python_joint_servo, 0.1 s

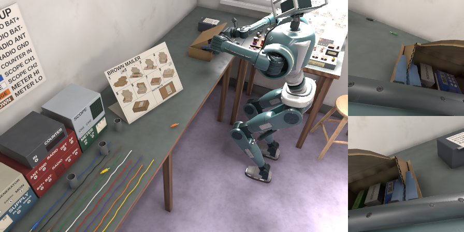R joints 61 64 -83 123 -12 -59 99, 551 -256 100, 98 -1 -21, -3 -99 -10, 2. L joints 96 0 -119 100 18 -94 128, 544 -35 99, 97 7 -22, 10 -99 11, 2. Torso joints 274. Base. Camera -100 1553 1083, 35 -63 -69, -88 -48 0
right.servo_j([1.073, 1.125, -1.456, 2.153, -0.211, -1.033, 1.732])
right.gripper.move(0.002)
left.servo_j([1.675, 0.003, -2.075, 1.750, 0.322, -1.643, 2.228])
left.gripper.move(0.002)
torso.move(0.274)
base.move(0.000, 0.000, 0.000)

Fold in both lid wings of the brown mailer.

right.servo_j([1.071, 1.128, -1.452, 2.151, -0.205, -1.034, 1.737])
right.gripper.move(0.022)
left.servo_j([1.674, 0.010, -2.075, 1.758, 0.324, -1.641, 2.232])
left.gripper.move(0.040)
